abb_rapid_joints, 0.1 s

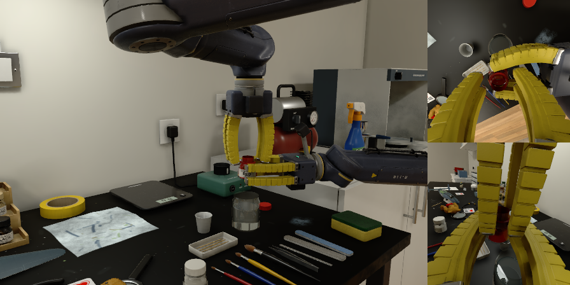R joints 32 -1 -69 80 103 -12 113, 476 349 898, 21 98 0, 98 -21 0, 34. L joints 69 62 -82 120 109 -104 78, 475 340 924, 0 0 -100, -21 -98 0, 49. Camera -200 731 1104, 90 -41 -18, -41 -91 0
T_ROB_R: MoveAbsJ [32.0,-1.4,-69.3,80.5,103.0,-12.1,112.5], vmax, fine, tool0;
T_ROB_R: g_MoveTo 34.3;
T_ROB_L: MoveAbsJ [68.9,61.8,-81.5,119.7,108.8,-103.7,78.2], vmax, fine, tool0;
T_ROB_L: g_MoveTo 48.6;

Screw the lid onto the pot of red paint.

T_ROB_R: MoveAbsJ [32.1,-1.3,-69.4,80.5,103.0,-12.0,112.7], vmax, fine, tool0;
T_ROB_R: g_MoveTo 0.1;
T_ROB_L: MoveAbsJ [69.3,61.8,-81.6,119.8,109.2,-104.0,78.4], vmax, fine, tool0;
T_ROB_L: g_MoveTo 47.9;
